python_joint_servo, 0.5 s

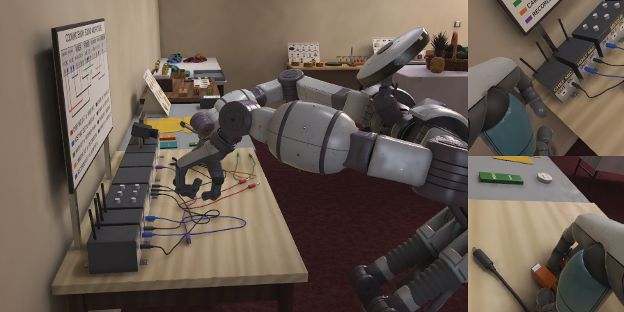R joints 142 61 -124 87 -110 98 -23, 740 -634 -1, 20 -15 -97, -60 -80 0, 19, tips 24 31 133, 25 86 135, 9 54 92. L joints 152 68 -104 100 94 -62 12, 782 377 231, 0 0 -100, -93 37 0, 5, tips 24 -40 133, 26 -77 135, 9 -54 92. Torso joints 290. Base. Camera 791 1507 702, -8 -95 -30, -100 9 0
right.servo_j([2.479, 1.069, -2.172, 1.516, -1.915, 1.707, -0.407])
right.gripper.move(0.019)
right.move_thumb(0.024, 0.031, 0.133)
right.move_index(0.025, 0.086, 0.135)
right.move_middle(0.009, 0.054, 0.092)
left.servo_j([2.646, 1.182, -1.814, 1.747, 1.644, -1.076, 0.205])
left.gripper.move(0.005)
left.move_thumb(0.024, -0.040, 0.133)
left.move_index(0.026, -0.077, 0.135)
left.move_middle(0.009, -0.054, 0.092)
torso.move(0.290)
base.move(0.000, 0.000, 0.000)

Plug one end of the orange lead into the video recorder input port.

right.servo_j([2.472, 1.067, -2.173, 1.512, -1.916, 1.701, -0.405])
right.gripper.move(0.018)
right.move_thumb(0.024, 0.032, 0.133)
right.move_index(0.025, 0.084, 0.135)
left.servo_j([2.645, 1.180, -1.814, 1.746, 1.644, -1.077, 0.206])
left.move_middle(0.009, -0.055, 0.092)
